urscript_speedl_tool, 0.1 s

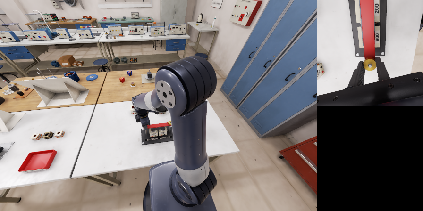R -89 597 364, 0 100 0, 38 -1 -93, 27. Base. Head -8 48. Camera 750, 0 74 67, 100 0 0

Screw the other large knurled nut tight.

speedl(in_tool([0.004, -0.001, 0.001, 0.00, -0.02, 2.23]), a=5)
rq_move(255)
set_base([0.000, 0.000, 0.00])
set_head([0.00, 0.00])
